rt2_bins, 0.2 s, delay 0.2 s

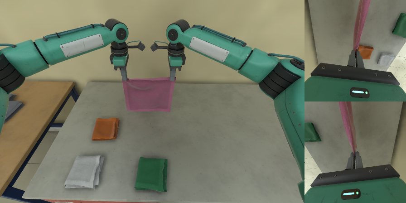R 680 -98 1091, -1 0 -100, 100 0 -1, 4. L 677 132 1094, 0 0 -100, -100 1 0, 4. Base. Head 0 46. Camera 138 0 1484, 69 0 -72, 0 -100 0

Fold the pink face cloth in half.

0 128 128 128 128 128 128 251 128 128 128 128 128 128 249 128 128 128 128 128
